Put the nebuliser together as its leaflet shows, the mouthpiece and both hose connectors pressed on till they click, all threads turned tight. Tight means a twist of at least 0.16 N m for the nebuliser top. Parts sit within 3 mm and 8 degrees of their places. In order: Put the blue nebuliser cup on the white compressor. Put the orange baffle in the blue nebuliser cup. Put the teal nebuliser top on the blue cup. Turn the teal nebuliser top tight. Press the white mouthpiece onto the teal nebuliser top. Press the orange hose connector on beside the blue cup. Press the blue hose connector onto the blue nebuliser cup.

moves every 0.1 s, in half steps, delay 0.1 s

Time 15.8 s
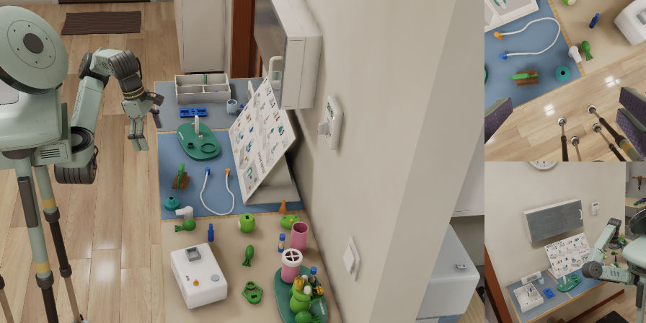C538 R442771614528595487472496404120e386756691

hold
B497497500
B490490500
B480480500
B471472500
B467468500
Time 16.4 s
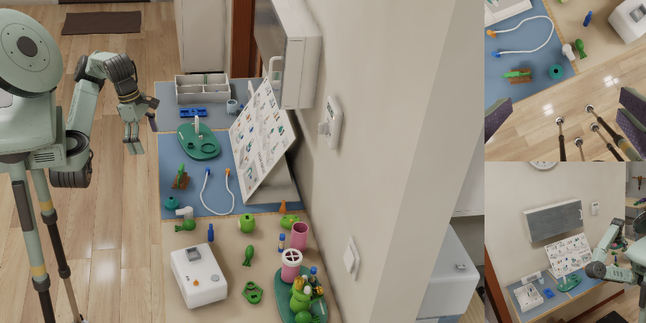C538 R438771608528595487472495404120e383756686

B466467500
B470470500
B478478500
B487488500
hold
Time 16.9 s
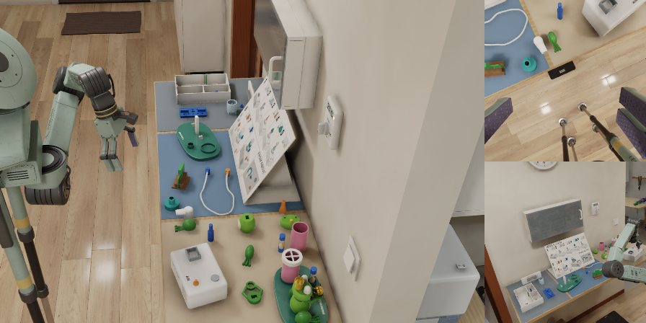C538 R427771589528595488472496404120e371756666

hold
hold
hold
hold
hold
hold
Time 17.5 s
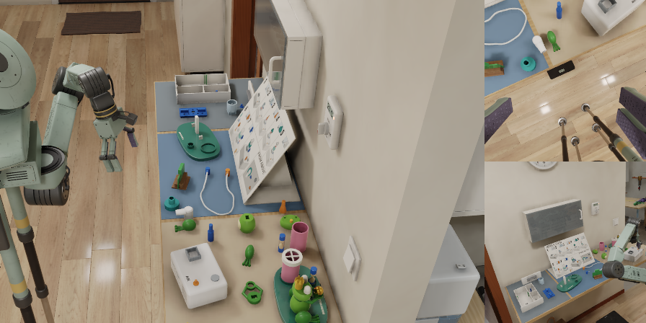C538 R427771589528595487472496404120e371756665

E507499
E527496
E552491
E566489
E559490
hold
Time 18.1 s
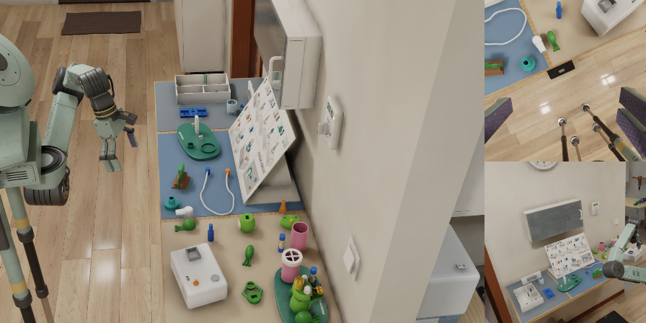C538 R427771589528595487472496404120e371756665

hold
hold
hold
hold
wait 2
R511506526500498500460
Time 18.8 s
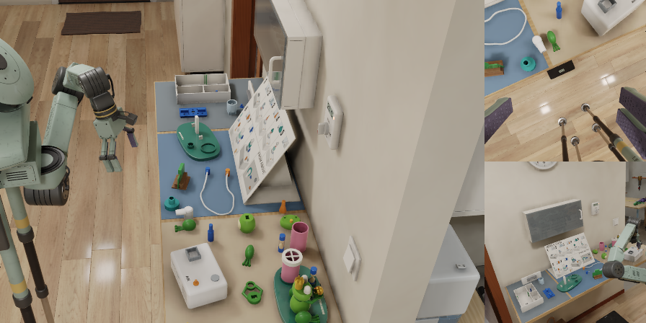C538 R427771589528595487472496404120e371756665

R526512555500494498460
R541520586498484494460
R550524604498476492460e443540516
R553524614500470490460e428526507
R553524618502468488460e440528506
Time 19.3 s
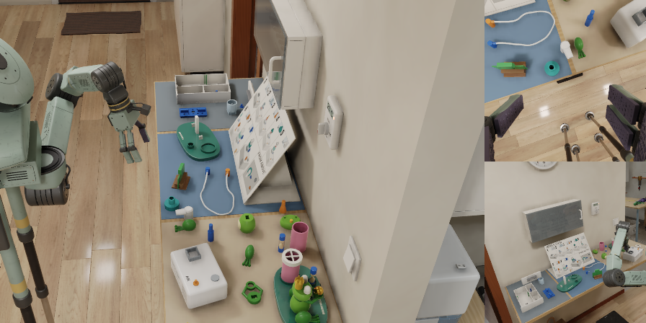C538 R436775609533594490484495401096e364765669

R555526622503466486466
R555528620502466488500
R555526618504466488500
R555526620504466488500
R557526620505466486500
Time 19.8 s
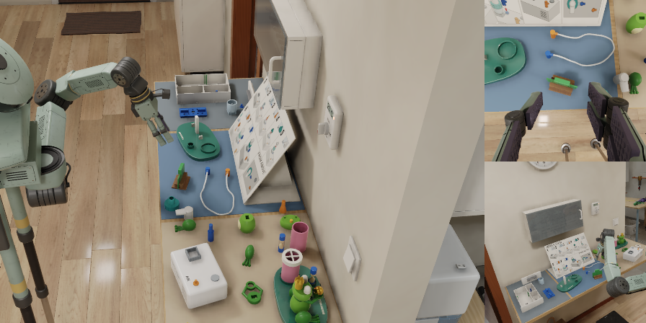C538 R451783641544590504515497401058e354773671

R557526624506464488500
R555526622506464488500
R555526620506466488500
R555526620508466488500
R555524618508466488500
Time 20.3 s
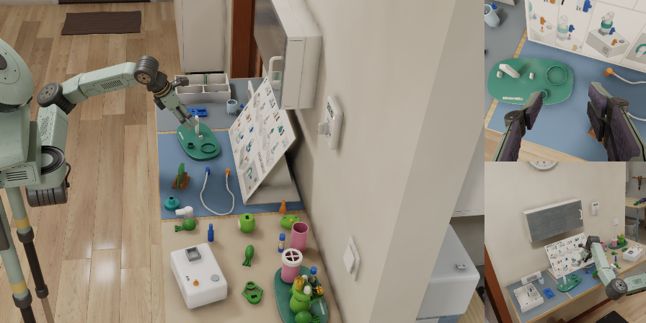C538 R466790674548585522544498410058e355777672

R555524620510466488500
R555526620510468490500
R555526620510466490500
R555526622510464490500
R555526618512466492500
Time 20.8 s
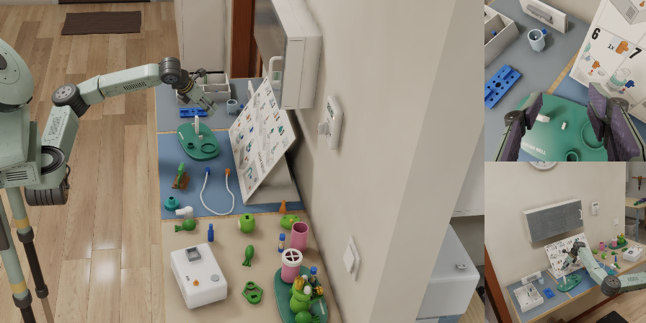C538 R480798706544579542570499428058e366778673

R555526618512468492500
R552524610510472492500
R548524602508478494500
R539518580508486496500
R528514559506492496500
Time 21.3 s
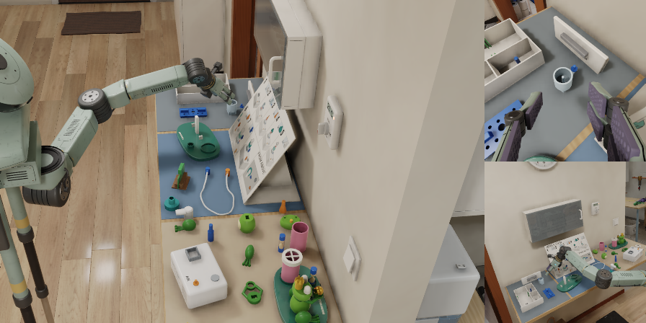C538 R493805736535574558585500448058e387781671

R515508533
R506502510
hold
hold
hold
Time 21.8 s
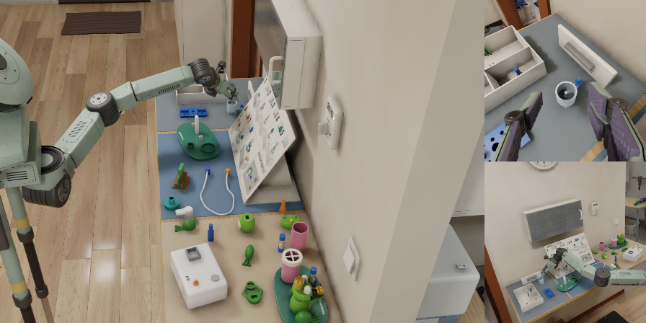C538 R496807742535572560586500450058e394782669

hold
R502498500
R504498502
hold
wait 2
R506520512
